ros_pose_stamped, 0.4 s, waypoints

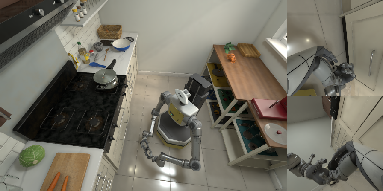R 560 46 298, 18 98 0, 79 -14 59, 30, tips 14 24 134, 25 71 135, 7 70 135, -11 47 60. L 564 69 298, -17 -98 0, -49 9 87, 50, tips 13 -18 134, 26 -84 136, 7 -84 136, -11 -44 71. Base. Camera 865 480 1935, -35 -54 -77, -83 56 -1
right_pose: {position: {x: 0.5598, y: 0.0462, z: 0.2978}, orientation: {x: -0.374, y: -0.599, z: -0.657, w: 0.262}}
right_gripper: {position: 0.0304}
right_thumb: {thumb_x: 0.0142, thumb_y: 0.0239, thumb_z: 0.1339}
right_index: {index_x: 0.0253, index_y: 0.0708, index_z: 0.1351}
right_middle: {middle_x: 0.0067, middle_y: 0.0703, middle_z: 0.1351}
right_ring: {ring_x: -0.0108, ring_y: 0.0470, ring_z: 0.0603}
left_pose: {position: {x: 0.5639, y: 0.0685, z: 0.2980}, orientation: {x: 0.663, y: -0.242, z: 0.123, w: 0.698}}
left_gripper: {position: 0.0497}
left_thumb: {thumb_x: 0.0132, thumb_y: -0.0178, thumb_z: 0.1342}
left_index: {index_x: 0.0256, index_y: -0.0836, index_z: 0.1357}
left_middle: {middle_x: 0.0068, middle_y: -0.0840, middle_z: 0.1355}
left_ring: {ring_x: -0.0110, ring_y: -0.0438, ring_z: 0.0708}
base: {forward: 0.0000, left: 0.0000, turn_left: 0.000}

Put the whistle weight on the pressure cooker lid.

right_pose: {position: {x: 0.5598, y: 0.0463, z: 0.2980}, orientation: {x: -0.374, y: -0.599, z: -0.658, w: 0.262}}
right_gripper: {position: 0.0153}
right_thumb: {thumb_x: 0.0132, thumb_y: 0.0349, thumb_z: 0.1319}
right_index: {index_x: 0.0247, index_y: 0.0665, index_z: 0.1340}
right_middle: {middle_x: 0.0065, middle_y: 0.0640, middle_z: 0.1326}
right_ring: {ring_x: -0.0108, ring_y: 0.0471, ring_z: 0.0603}
left_pose: {position: {x: 0.5834, y: 0.1775, z: 0.2975}, orientation: {x: 0.663, y: -0.242, z: 0.122, w: 0.698}}
left_gripper: {position: 0.0499}
left_thumb: {thumb_x: 0.0128, thumb_y: -0.0175, thumb_z: 0.1342}
left_middle: {middle_x: 0.0067, middle_y: -0.0845, middle_z: 0.1354}
left_ring: {ring_x: -0.0111, ring_y: -0.0442, ring_z: 0.0705}
base: {forward: 0.0001, left: -0.0001, turn_left: 0.000}
